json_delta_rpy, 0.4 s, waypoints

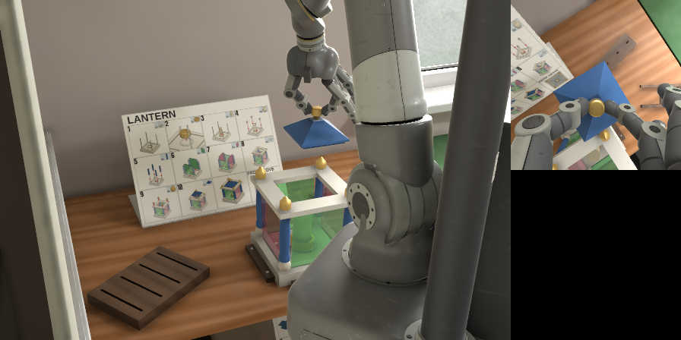R 403 -453 293, 6 -35 -94, -97 -25 3, 18, tips 0 -21 175, 30 95 176, 0 20 177, -30 98 175. Base. Camera -166 780 793, 46 -77 -44, -86 -51 -1

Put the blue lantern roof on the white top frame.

{"arm": {"position": {"x": -48.7, "y": 138.8, "z": 14.4}, "rotation": {"roll": 0.4, "pitch": 0.2, "yaw": 1.3}, "grip": 0.02, "thumb": {"thumb_x": 0.0, "thumb_y": 18.2, "thumb_z": -7.2}, "index": {"index_x": 0.0, "index_y": -0.4, "index_z": 0.2}, "middle": {"middle_x": 0.0, "middle_y": -26.6, "middle_z": -12.0}, "ring": {"ring_x": 0.0, "ring_y": -0.1, "ring_z": 0.1}}}
